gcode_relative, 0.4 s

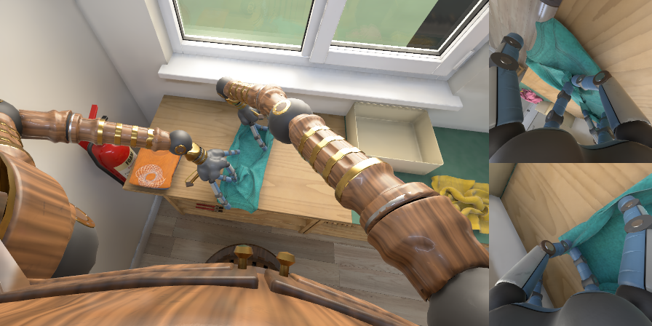R 740 2 875, 0 -65 -76, 0 76 -65, 0, tips 0 -9 180, 116 1 177, 0 9 179, -116 0 177. L 452 116 884, 0 -58 -81, 0 81 -58, 0, tips 0 17 177, 116 0 177, 0 -2 180, -129 0 171. Base. Camera 102 14 1705, 46 7 -88, 15 -99 0

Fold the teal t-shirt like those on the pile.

T2 G91 G1 X-0.4 Y-1.1 Z0.2 A-0.1 B0.1 C-0.5 S0.0
